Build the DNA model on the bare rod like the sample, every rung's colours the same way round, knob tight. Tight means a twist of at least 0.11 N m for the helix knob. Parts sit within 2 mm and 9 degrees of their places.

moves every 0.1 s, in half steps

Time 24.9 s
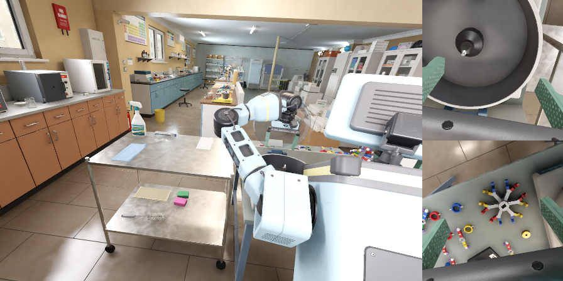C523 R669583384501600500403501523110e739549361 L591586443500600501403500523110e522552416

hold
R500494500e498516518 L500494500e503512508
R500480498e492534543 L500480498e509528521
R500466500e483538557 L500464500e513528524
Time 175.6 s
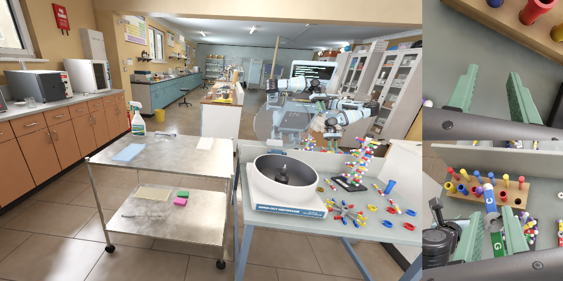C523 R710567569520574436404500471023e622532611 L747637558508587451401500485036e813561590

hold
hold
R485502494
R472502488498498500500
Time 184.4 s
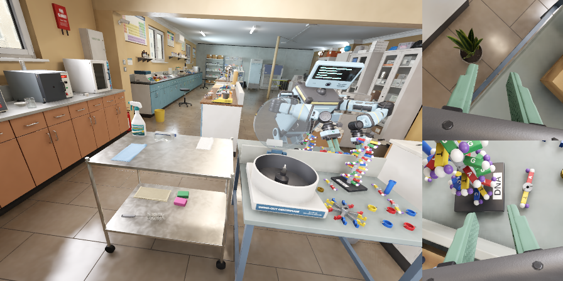C523 R698612488523580445408500461036e623561567 L794637548522587456410500456036e848561599

R456560411510518503500
R465564406508518503500
R474566411506512503500e562526465
R482564424506508501500
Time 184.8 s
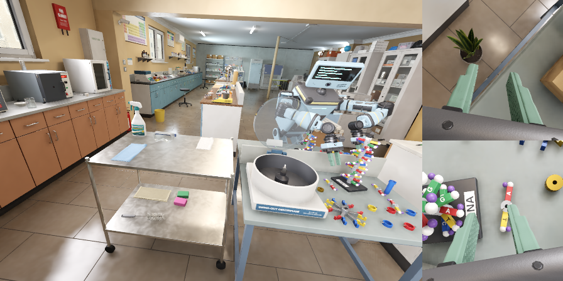C523 R691626470516584449404500471036e634567560 L794637548522587456410500456036e848561599

R486558443504504501500
R493548463502502502500
R498528482
R499508494
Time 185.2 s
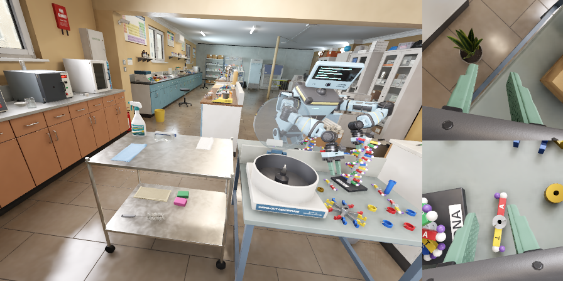C523 R690635463515586450404500472036e644573556 L794637548522587456410500456036e848561599

hold
hold
R500522500
R500546500
R500558500
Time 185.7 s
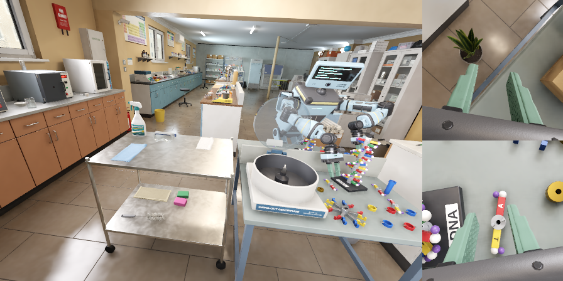C523 R690638463514586450404500472036e644575556 L794637548522587456410500456036e848561599

R500552498
R502546500
R500540500
R500530500
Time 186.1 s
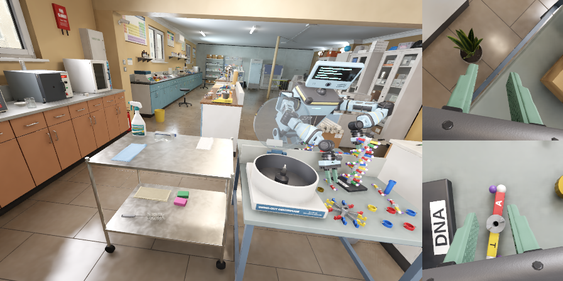C523 R690649463515585450404500472036e647581556 L794637548522587456410500456036e848561599

R500522500
R500512500
R500506500
hold
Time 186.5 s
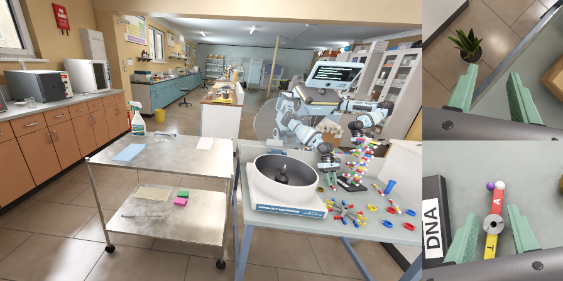C523 R690653463515585450404500472036e647582556 L794637548522587456410500456036e848561599

R500502500502500500500
hold
R500500500
R500500500500500500464
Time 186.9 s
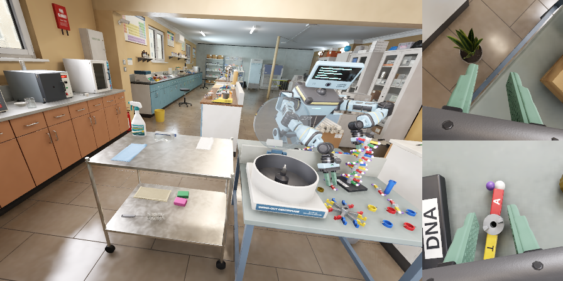C523 R690653463515586451404501472036e648583556 L794637548522587456410500456036e848561599

hold
R500500500
hold
R500496500 L502496498500502500500
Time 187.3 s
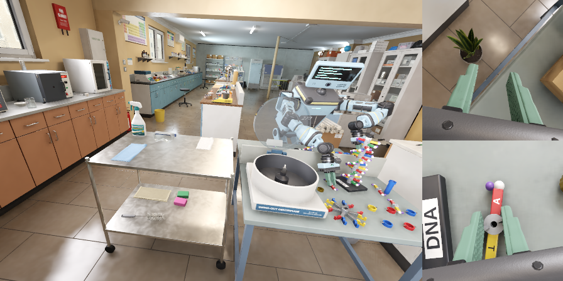C523 R690653463515586451404501472022e648583556 L794637548522587456410500456036e848561599

R496472499 L504474487502512502500
R492446501 L511448476506526503500
R491434511500498500500 L516426468508536503500
R495436525502496502500e465456509 L517416463510540503500e525452537
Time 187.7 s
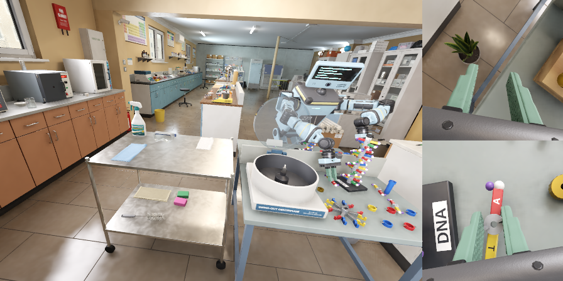C523 R688644464515586451404500472022e644578557 L796628544513589456404501472036e853556604

R496424543506494501500 L517412461510542503500e518456532
R498408561508492501500 L517412461510544503500e514464526
R498400575508490503500 L519414463510544501500e509474519
R503398580508488503500 L519412461510544501500e499476508
